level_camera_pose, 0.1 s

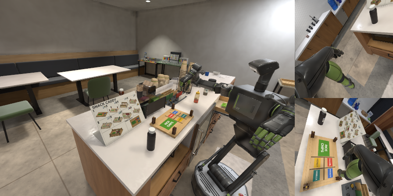R 348 392 1040, 0 100 0, -95 0 -32, 22, tips 15 21 124, 15 73 126, 6 44 74, -10 40 66, -21 39 60. L 528 388 416, 1 100 -1, 95 0 31, 96, tips 15 12 123, 21 -106 124, 4 -106 125, -13 -107 122, -28 -104 102. Base. Camera 888, 2 43 90, 100 -4 0
R587598510500600500405500468022t500500500i500500500m500500500r500500500l500500500 L632597354501600499595500531096t500500500i500500500m500500500r500500500l500500500 B500500500

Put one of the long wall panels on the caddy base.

R587598510500600501405501468022l500500499 B501501500
